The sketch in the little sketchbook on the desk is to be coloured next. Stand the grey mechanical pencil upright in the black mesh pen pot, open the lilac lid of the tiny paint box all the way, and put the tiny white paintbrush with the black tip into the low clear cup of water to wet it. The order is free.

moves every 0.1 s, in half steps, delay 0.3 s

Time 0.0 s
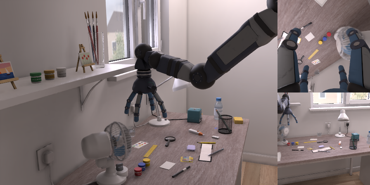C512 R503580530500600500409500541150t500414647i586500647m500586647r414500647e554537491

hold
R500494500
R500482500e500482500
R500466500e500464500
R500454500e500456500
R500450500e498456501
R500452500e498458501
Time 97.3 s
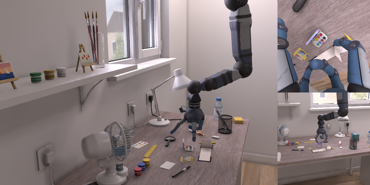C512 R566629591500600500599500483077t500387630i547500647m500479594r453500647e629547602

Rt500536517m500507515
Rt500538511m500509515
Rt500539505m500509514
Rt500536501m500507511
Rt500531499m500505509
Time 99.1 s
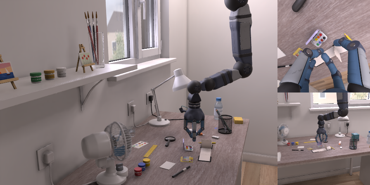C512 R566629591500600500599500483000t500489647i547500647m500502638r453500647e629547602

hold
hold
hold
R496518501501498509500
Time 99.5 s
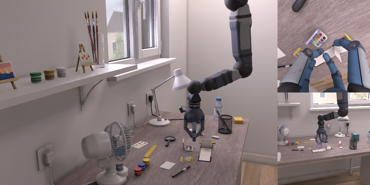C512 R566629591500600500599500483002t500490647i547500647m500508645r453500647e629547602

R493536500503498519500
R494540502504498521500
R492536503503498519500
R492530503502500513500
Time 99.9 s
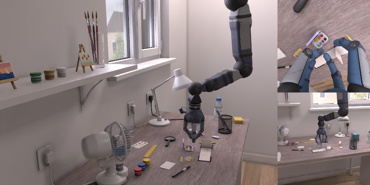C512 R565632591496600501599504484004t500490647i547500647m500510647r453500647e629547603

R497522502501500509500
R493518500
R494516502
R487510502500500500500
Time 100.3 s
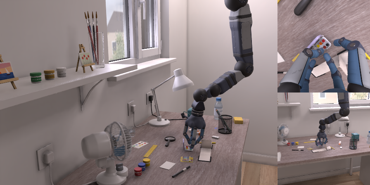C512 R563640591484599502597516485004t500490647i547500647m500510647r453500647e631547604

R485506503
R487504502
R489504502
R493506500
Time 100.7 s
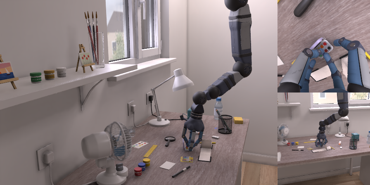C512 R561643592483598503597517485004t500490647i547500647m500510647r453500647e629547604

R497506499
Rm500502501
Rm500505502
Rm500508503
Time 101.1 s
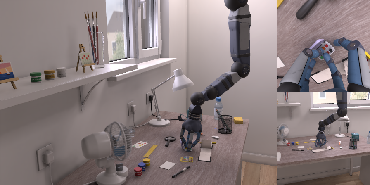C512 R559643592483598503597517485002t500490647i547500647m500508646r453500647e626547603

Rm500510504
Rm500512505
R503504501m500512506
hold
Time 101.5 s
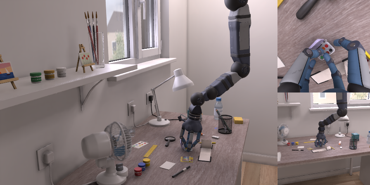C512 R559644592483598503597518485002t500490647i547500647m500508645r453500647e626547603

hold
hold
hold
Rm499512505
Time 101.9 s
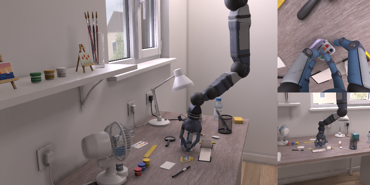C512 R559643592482598503597518485004t500490647i547500647m500510646r453500647e626547603

hold
hold
Rm498513505
Rm498513506
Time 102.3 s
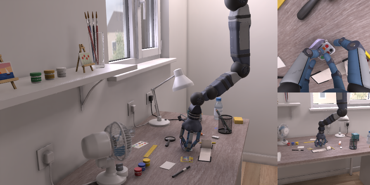C512 R559643592482598503597518485004t500490647i547500647m500510646r453500647e626547603

hold
hold
Rm499514505
hold
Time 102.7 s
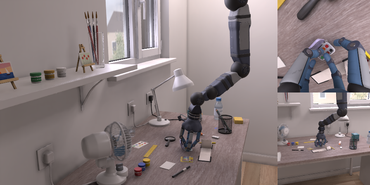C512 R559643592482598503597518485004t500490647i547500647m500510647r453500647e626547603

hold
hold
hold
Rm500513505
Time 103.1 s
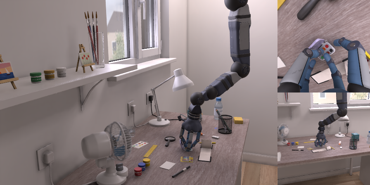C512 R559643592482598503597518485004t500490647i547500647m500510647r453500647e626547603

hold
hold
Rm500511505
Rm500510505
